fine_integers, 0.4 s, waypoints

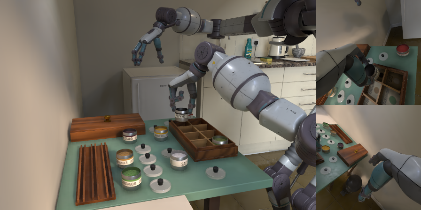R 660 -418 1052, 0 0 -100, 94 34 1, 119, tips 21 -14 152, 30 130 154, 6 130 155. L 602 -94 893, 1 0 -100, -71 70 0, 30, tips 21 -22 153, 22 -91 155, 9 -55 79. Base. Camera 940 857 1196, -23 -93 -28, -97 25 -1
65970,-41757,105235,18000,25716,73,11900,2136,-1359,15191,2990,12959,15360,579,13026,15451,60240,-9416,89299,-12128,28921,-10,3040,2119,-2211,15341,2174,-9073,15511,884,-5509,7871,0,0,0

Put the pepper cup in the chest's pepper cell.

65947,-41703,105251,17996,25715,93,11900,2124,-1353,15192,2996,12954,15362,572,13022,15453,59893,-10822,88760,-12074,28952,-53,1498,2225,-3305,15206,2296,-8006,15361,885,-5514,7865,-9,1,0
